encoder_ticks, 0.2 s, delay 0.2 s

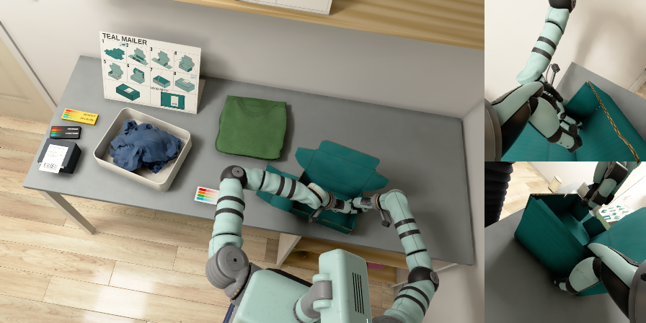R joints 57 36 -47 67 116 -82 -42, 544 -122 14, 0 0 -100, -3 100 0, 15, tips 12 27 104, 18 54 104, 3 55 104. L joints 79 39 -82 101 62 -29 20, 484 -67 99, 25 -22 -94, -18 94 -27, 31, tips 13 -9 91, 13 -70 92, 5 -36 64. Torso joints 244. Base. Camera -124 168 1496, 41 13 -90, 39 -92 5
2701,2460,1511,2810,3369,1118,1570,15,12,27,104,18,54,104,3,55,104,2942,2493,1118,3192,2757,1713,2275,31,13,-9,91,13,-70,92,5,-36,64,244,0,0,2048

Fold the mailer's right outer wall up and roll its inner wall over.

2700,2458,1511,2807,3368,1119,1568,15,12,27,104,18,54,105,3,55,105,3049,2659,1023,3220,3217,1714,1979,31,13,-9,91,13,-70,92,5,-36,63,244,0,0,2048
